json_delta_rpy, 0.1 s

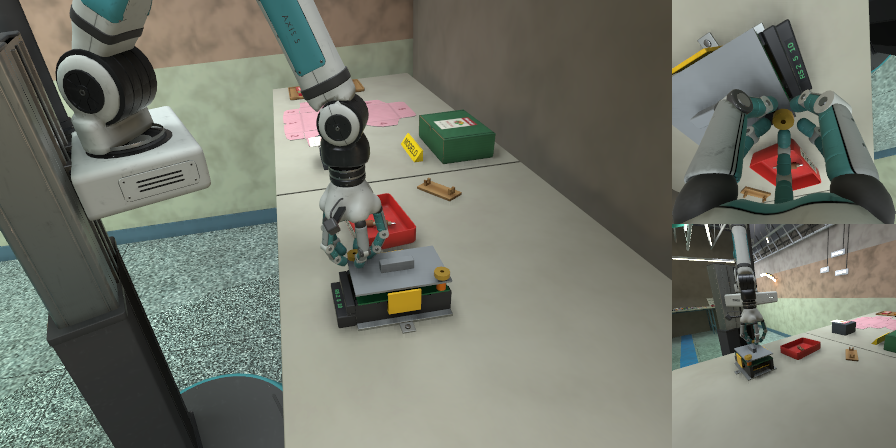R 359 -252 92, 0 0 -100, 16 99 0, 35, tips 0 -26 147, 24 -8 146, 15 21 146, -14 20 146, -24 -8 147. Base. Camera 63 -825 555, 36 77 -52, 88 -47 -9

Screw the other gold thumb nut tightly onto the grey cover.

{"arm": {"rotation": {"roll": 0.0, "pitch": 0.0, "yaw": 11.2}}}
